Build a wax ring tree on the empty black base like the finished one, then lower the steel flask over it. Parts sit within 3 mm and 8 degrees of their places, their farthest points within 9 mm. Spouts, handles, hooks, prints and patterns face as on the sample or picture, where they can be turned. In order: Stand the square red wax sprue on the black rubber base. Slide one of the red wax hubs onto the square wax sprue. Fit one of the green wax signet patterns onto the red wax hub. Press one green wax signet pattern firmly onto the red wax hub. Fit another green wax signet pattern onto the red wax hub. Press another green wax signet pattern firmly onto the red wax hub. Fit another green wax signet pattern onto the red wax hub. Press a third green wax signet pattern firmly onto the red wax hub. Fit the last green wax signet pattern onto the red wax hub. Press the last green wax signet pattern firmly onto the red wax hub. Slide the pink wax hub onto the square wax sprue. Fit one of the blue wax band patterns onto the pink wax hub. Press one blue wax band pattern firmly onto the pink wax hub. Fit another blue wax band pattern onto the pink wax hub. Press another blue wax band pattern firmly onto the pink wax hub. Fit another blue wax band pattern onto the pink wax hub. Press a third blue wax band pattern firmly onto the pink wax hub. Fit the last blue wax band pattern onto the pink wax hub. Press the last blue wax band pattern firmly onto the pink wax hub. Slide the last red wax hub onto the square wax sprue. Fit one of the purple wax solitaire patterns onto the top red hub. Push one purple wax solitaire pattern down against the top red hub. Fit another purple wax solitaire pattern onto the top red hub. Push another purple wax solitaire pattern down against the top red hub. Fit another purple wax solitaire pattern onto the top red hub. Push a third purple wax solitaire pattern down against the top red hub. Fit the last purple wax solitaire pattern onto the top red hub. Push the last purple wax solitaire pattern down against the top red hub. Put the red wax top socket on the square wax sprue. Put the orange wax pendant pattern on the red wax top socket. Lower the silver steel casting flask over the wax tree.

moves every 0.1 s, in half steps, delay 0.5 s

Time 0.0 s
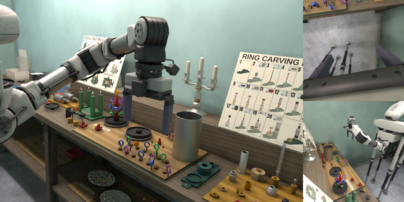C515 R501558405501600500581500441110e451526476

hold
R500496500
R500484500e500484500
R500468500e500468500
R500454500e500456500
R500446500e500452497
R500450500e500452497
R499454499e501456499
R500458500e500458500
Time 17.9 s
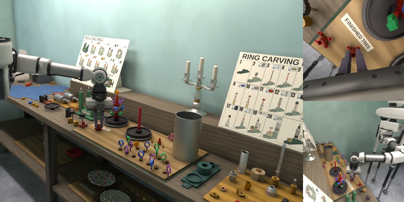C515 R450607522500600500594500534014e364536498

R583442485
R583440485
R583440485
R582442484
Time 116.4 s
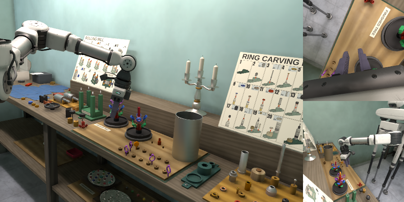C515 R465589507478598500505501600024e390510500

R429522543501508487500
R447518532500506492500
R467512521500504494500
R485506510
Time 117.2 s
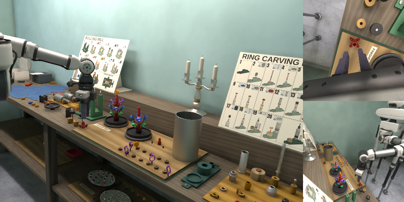C515 R433599527499600500517500598024e353518490

R500510500
R500518500
R500526500
R500528500
R500524500
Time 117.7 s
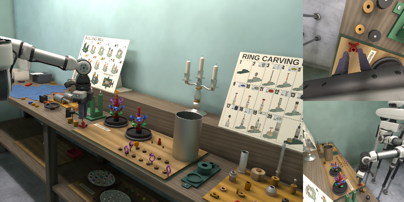C515 R431600528500600500518500598024e351519490

R500520500
hold
R500504500
hold
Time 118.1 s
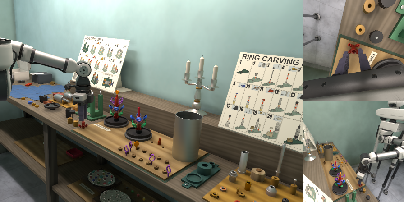C515 R431603528500600500518500598024e352521490

R500500500500500500487
hold
hold
hold
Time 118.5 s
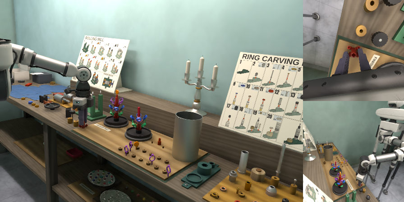C515 R431607528500600500518500598024e352523491

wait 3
R500500500500500500497
hold
hold
R500484500
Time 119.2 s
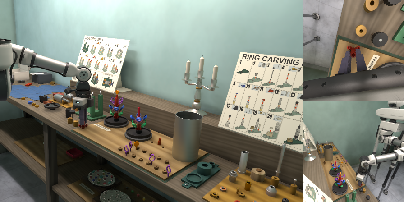C515 R431607528500600500518500598014e352523491

R503466500500498500500
R520452497500494500500
R541448492499490499500
R565448487499486499500
R583450482499482499500
R594450482499480499500
R596452481499478499500
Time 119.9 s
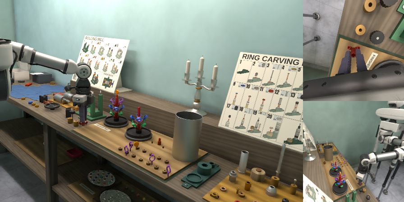C515 R431603528500600500517500599014e352521490

R596452481497478497500
R593452481497478497500
R593450481499478499500
R593450481499478499500
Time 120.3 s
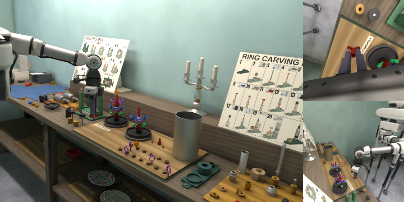C515 R445592525501600499506501600014e360516493

R593450481497478500500
R590452481496478499500
R584456484497480497500
R573464484499484499500
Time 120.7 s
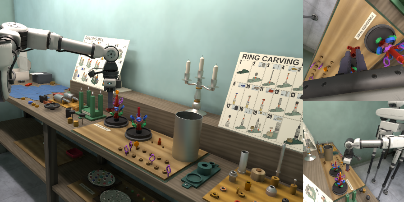C515 R465582521502600498490502599014e375512498

R553476487499488499500
R532490492
R514498500500496500500
hold
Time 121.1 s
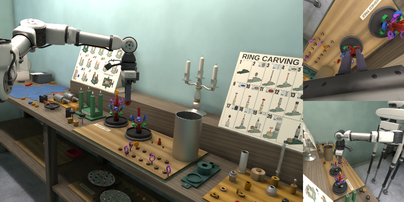C515 R483572517503600496474505597014e392508499

R500500500
hold
R500502500
R500512500501502499500
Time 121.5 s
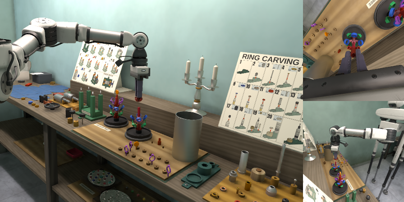C515 R493568515504600495467506594014e402506499

R500522500501504499500
R497526500
R499524499499504499500
R500518500
R500514500
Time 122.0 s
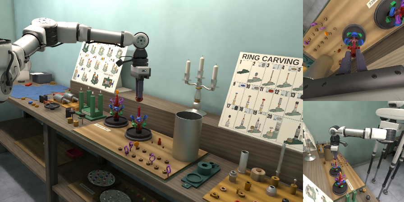C515 R494568515504600495467505594014e403506499

R500510500
R500510500
hold
hold
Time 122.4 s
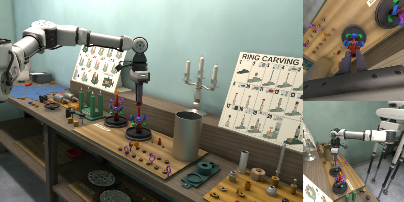C515 R493573515505600495470506595014e402508499

hold
R504514496503498503500
R508528494506496506500
R510538493506496508500
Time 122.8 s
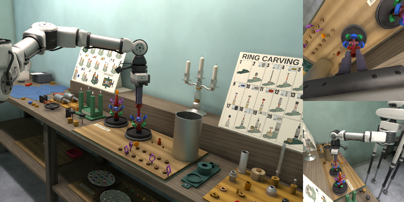C515 R493575515505600495470506595014e402510500

R506540494504496507500
R504532496
R500522500
R500510500
hold
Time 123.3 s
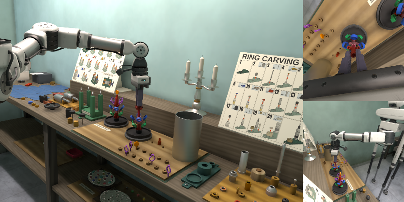C515 R494578514503600497468504595014e404510500

R500500500
hold
R500500500500500500515
hold
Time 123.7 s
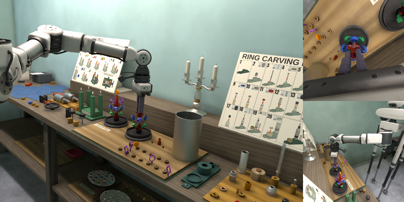C515 R495585513500600499467501594014e407512500

hold
hold
hold
hold
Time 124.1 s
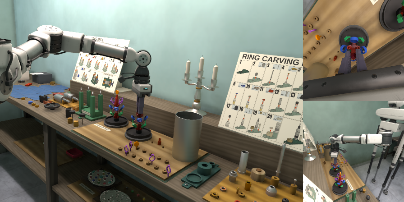C515 R495585513500600499467501594014e407512500

hold
hold
R500482500
R497462497
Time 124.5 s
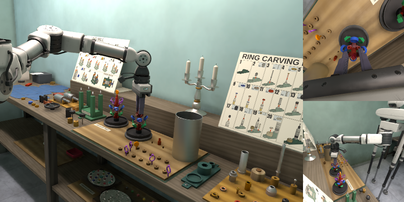C515 R495585513500600499467501594029e407512500

R482450478499498501500
R468456450497496506500e469478495
R461486425492490512500e476502502
R468522409486484517500e497516506
R478550404482478524500
R485560403482476527500
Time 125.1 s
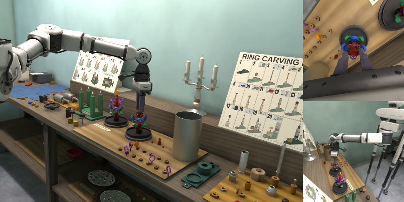C515 R495582513500600499467501594029e406511500

R489564404482476530500
R492562407484476529500
R494560414485476527500
R495554424486480526500
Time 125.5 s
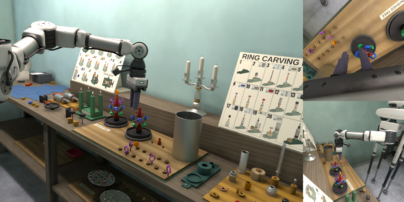C515 R488578500493600494460503592029e402509500

R497540442489486520500
R498526462493490513500
R498512482
hold
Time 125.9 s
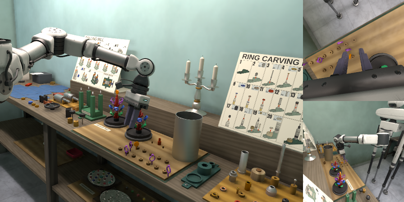C515 R486591480476595480444504583029e412515500

R500500500
hold
R500502500
R500510500
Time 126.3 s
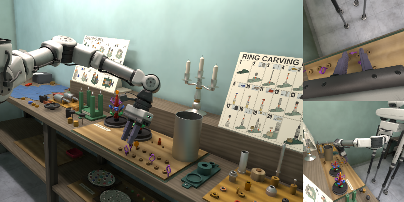C515 R485600467465589469435500576029e420521500

R500518500
R501526501
R501528501
R500526500
R500520500
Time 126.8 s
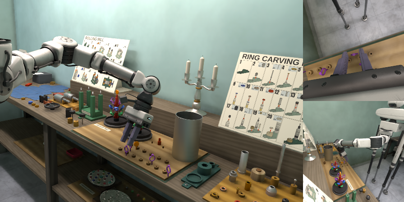C515 R484600466465588469434500575029e420522500

hold
hold
R500500500
R500500500500500500493
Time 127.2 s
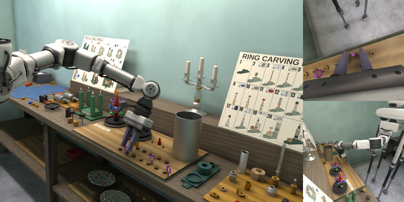C515 R485606466465588469434501576029e421524500

hold
hold
hold
hold
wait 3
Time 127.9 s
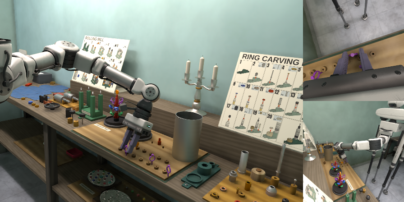C515 R485608466465588469435501576029e421526500

R501484501501498501500
R503466506504494501500
R510448518516480504500
R516442532524464506500
R522444540531454508500
R521452545533450506500
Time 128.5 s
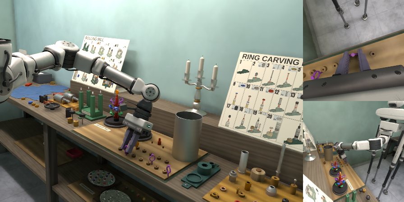C515 R485607466465588469434500575023e421526500

R522460546534448505500
R524468548534448505500e504474490
R524474548533448503500e504492496
R521480548531446502500e500502500
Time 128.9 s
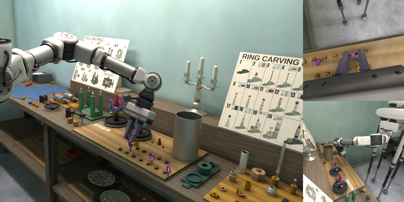C515 R487597471467591474422490562023e421518499

R521480548531446499500e500500500
R522482546530446498500e503494497
R522482546530444495500e503500500
R521484548530444495500e504498498
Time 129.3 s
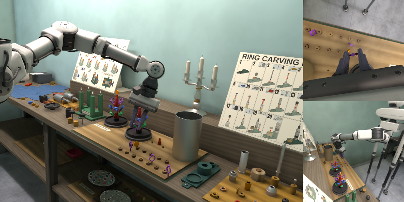C515 R492589481471595485406476525023e422508496

R521484548528444494500e507494496
R522482546527446492500e507502498
R522484546527446489500e503504500
R520486546525448488500e506496497
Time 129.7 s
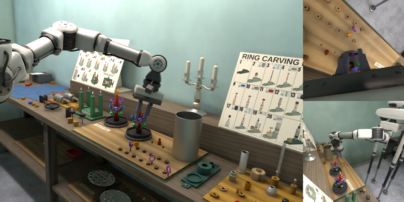C515 R496585490476597495405475482023e422508496

R508498538518464492500
R498508526510480496500
R496510513504492498500
hold
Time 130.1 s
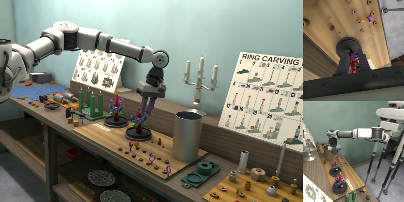C515 R501581500481598506419488442023e423508495

hold
hold
R497502500
hold
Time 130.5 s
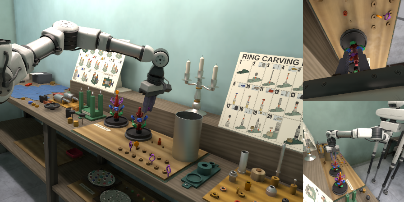C515 R502581507484598513434499424023e423508495

R496504502
R494506503
R496508504
R496506504
R496506504499500499500
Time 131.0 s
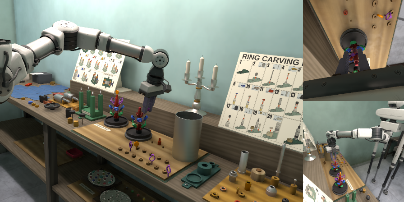C515 R502582507483598513435499424023e423508495

hold
R497502503
hold
hold
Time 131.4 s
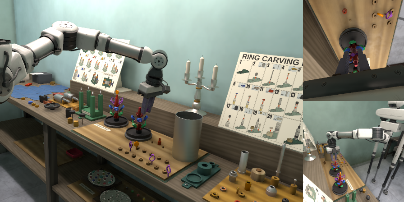C515 R501583508483598513435499424023e422508496

hold
R500502500500500500506
hold
hold
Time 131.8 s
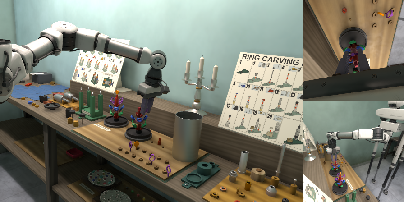C515 R501584508484598512434499424023e421508496

R500500500
hold
hold
R504494496
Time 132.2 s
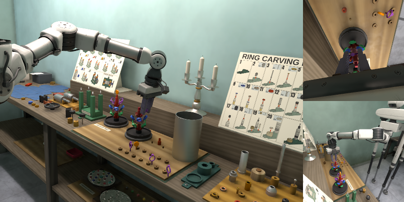C515 R501584508484598512434499424023e421508496

R514484488501502499500
R521476484501504499500
R524476487501504499500
R525484499501502499500
R524494512
R513502521497500497500
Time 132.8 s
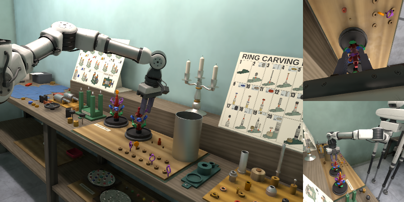C515 R501583508484598512434499424029e421508496

R495506523493500493500
R482506522490500490500
R482506516490500490500
R488506510493500493500
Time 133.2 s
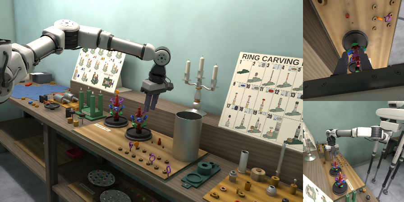C515 R505579506485598514433500426029e425507494

R494506506
R500506500501500501500
R508504494507500507500
R510502493509500508500
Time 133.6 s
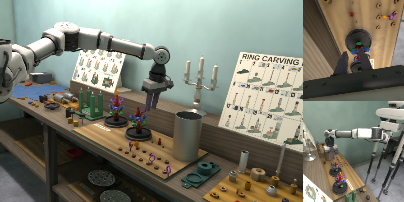C515 R506580510489599510433500426029e423509496

R510496493
R504494496
hold
hold
